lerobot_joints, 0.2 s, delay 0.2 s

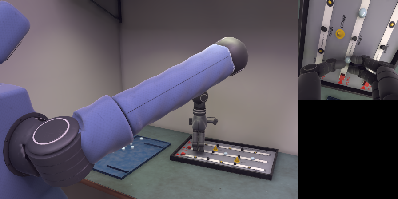R joints 114 33 -130 84 -67 22 -54, 888 -325 21, 0 -1 -100, -98 -20 0, 7, tips 0 -18 159, 15 15 160, -15 10 159. Torso joints 539. Base. Camera -411 -719 635, 86 44 -26, 44 -90 -3
{"j1.pos": 114.0, "j2.pos": 33.3, "j3.pos": -129.7, "j4.pos": 83.7, "j5.pos": -66.7, "j6.pos": 22.1, "j7.pos": -53.7, "grip.pos": 5, "thumb_x.pos": 0.0, "thumb_y.pos": -17.6, "thumb_z.pos": 158.6, "index_x.pos": 15.2, "index_y.pos": 14.8, "index_z.pos": 160.3, "middle_x.pos": -15.2, "middle_y.pos": 9.8, "middle_z.pos": 159.2, "t1.pos": 539.3, "forward.pos": 0.0, "left.pos": 0.0, "turn_left.pos": 0.0}

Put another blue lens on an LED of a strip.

{"j1.pos": 113.9, "j2.pos": 33.3, "j3.pos": -129.6, "j4.pos": 83.7, "j5.pos": -66.6, "j6.pos": 22.0, "j7.pos": -53.7, "grip.pos": 2, "thumb_x.pos": 0.0, "thumb_y.pos": -16.3, "thumb_z.pos": 157.7, "index_x.pos": 15.2, "index_y.pos": 11.7, "index_z.pos": 159.0, "middle_x.pos": -15.2, "middle_y.pos": 10.4, "middle_z.pos": 159.1, "t1.pos": 539.4, "forward.pos": 0.0, "left.pos": 0.0, "turn_left.pos": 0.0}
